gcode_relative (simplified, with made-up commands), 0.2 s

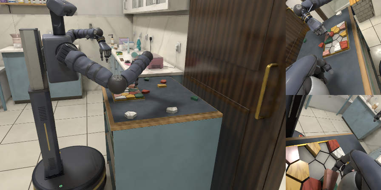R 437 -213 923, -1 1 -100, -43 90 1, 27, tips 15 17 124, 15 74 125, 6 45 63, -10 43 56, -22 42 51. L 360 165 1024, 0 0 -100, -22 97 0, 40, tips 15 -9 125, 15 -85 126, 7 -44 74, -10 -41 66, -21 -39 60. Base. Camera -26 -1372 1334, 40 84 -36, 91 -42 1

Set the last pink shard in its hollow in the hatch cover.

T1 G91 G1 X20.3 Y39.5 Z-2.3 A0.2 B-0.1 C-6.7 S11.6
T2 G91 G1 X0.0 Y0.0 Z0.0 A0.0 B0.0 C0.0 S39.8
